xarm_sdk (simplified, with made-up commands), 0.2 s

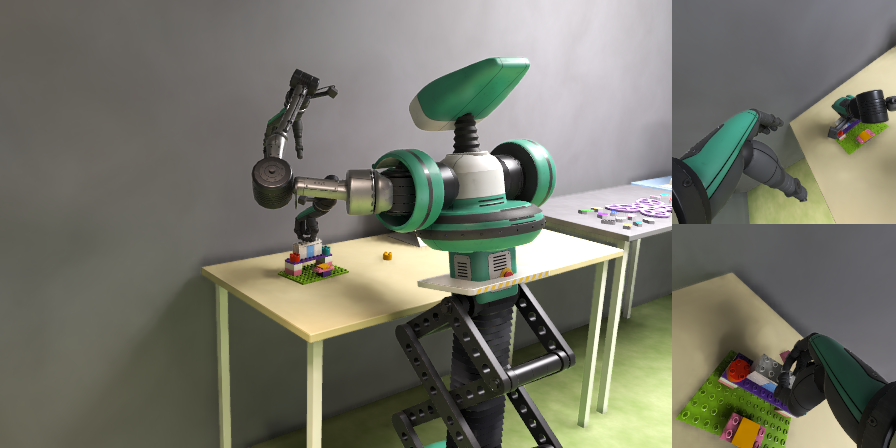R 630 115 843, -1 0 -100, 99 13 -1, 0, tips 18 38 104, 19 57 105, 6 44 70, -10 40 62, -21 39 56. L 489 263 1164, 0 0 -100, -100 0 0, 96, tips 15 12 123, 21 -106 124, 4 -106 125, -13 -107 122, -28 -104 102. Base. Camera -1095 1210 1428, 79 -56 -25, -57 -82 2
right.set_servo_cartesian([629.7, 115.1, 843.3, -179.6, -0.1, 97.4])
right.set_gripper_position(0)
right.move_thumb(18.3, 38.2, 103.9)
right.move_index(18.7, 57.3, 105.5)
right.move_middle(5.9, 43.6, 70.0)
right.move_ring(-9.8, 40.0, 62.4)
right.move_little(-20.8, 39.3, 56.5)
left.set_servo_cartesian([489.5, 263.2, 1163.6, 179.8, 0.2, -90.1])
left.set_gripper_position(850)
left.move_thumb(15.1, 12.0, 123.1)
left.move_index(21.1, -105.7, 124.2)
left.move_middle(4.0, -106.2, 125.3)
left.move_ring(-12.5, -106.9, 121.5)
left.move_little(-28.1, -104.4, 102.2)
base.move(0.0, 0.0, 0.0)

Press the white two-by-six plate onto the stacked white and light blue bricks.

right.set_servo_cartesian([628.9, 114.8, 843.1, -179.6, 0.0, 97.4])
right.set_gripper_position(23)
right.move_thumb(17.3, 32.2, 106.9)
right.move_index(17.7, 61.3, 108.5)
right.move_middle(5.9, 42.6, 73.0)
right.move_ring(-9.8, 41.0, 65.4)
right.move_little(-20.8, 39.3, 58.5)
left.set_servo_cartesian([488.5, 262.7, 1164.2, 179.9, 0.2, -90.1])
base.move(-0.2, -0.2, 0.0)
